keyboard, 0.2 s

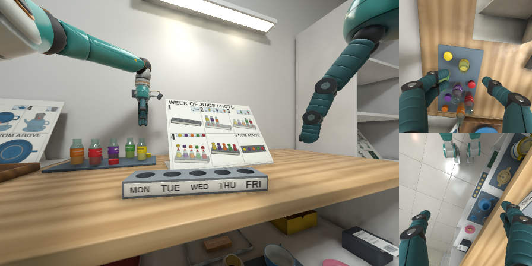R 188 -3 112, 0 100 0, -70 0 72, 126, tips 0 -75 146, 12 74 147, -12 74 147. L -241 -47 567, 1 100 1, 39 0 -92, 61, tips 0 40 146, 12 -38 147, -12 -38 147. Base. Head 46 0. Camera 126, 0 0 100, 100 0 0

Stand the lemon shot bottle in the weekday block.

L> a2 f10 w2 e1 x1
